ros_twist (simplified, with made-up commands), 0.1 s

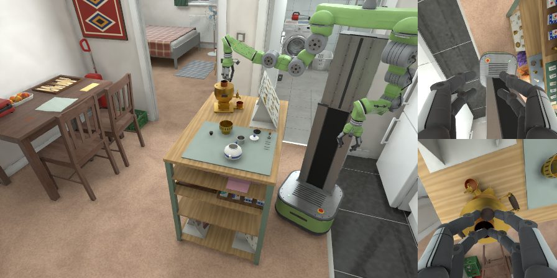R 189 -733 1124, 0 3 -100, 99 13 1, 20, tips 19 -18 147, 18 19 146, -18 7 143, -18 -7 143. L 237 133 936, 0 0 -100, 0 -100 0, 40, tips 18 28 146, 18 -28 146, -18 -28 146, -18 28 146. Base. Camera 1587 211 1794, -63 -51 -58, -62 78 -2

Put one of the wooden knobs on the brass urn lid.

right_twist: {linear: {x: -0.118, y: -0.196, z: -0.008}, angular: {x: -0.05, y: -0.02, z: -0.45}}
right_gripper: {position: 0.005}
right_thumb: {thumb_x: 0.000, thumb_y: 0.000, thumb_z: 0.000}
right_index: {index_x: 0.000, index_y: 0.000, index_z: 0.000}
right_middle: {middle_x: 0.000, middle_y: 0.000, middle_z: 0.000}
right_ring: {ring_x: 0.000, ring_y: 0.000, ring_z: 0.000}
left_twist: {linear: {x: -0.001, y: -0.003, z: 0.001}, angular: {x: 0.00, y: 0.00, z: 0.00}}
left_gripper: {position: 0.040}
left_thumb: {thumb_x: 0.000, thumb_y: 0.000, thumb_z: 0.000}
left_index: {index_x: 0.000, index_y: 0.000, index_z: 0.000}
left_middle: {middle_x: 0.000, middle_y: 0.000, middle_z: 0.000}
left_ring: {ring_x: 0.000, ring_y: 0.000, ring_z: 0.000}
cmd_vel: {linear: {x: 0.000, y: 0.000}, angular: {z: 0.00}}
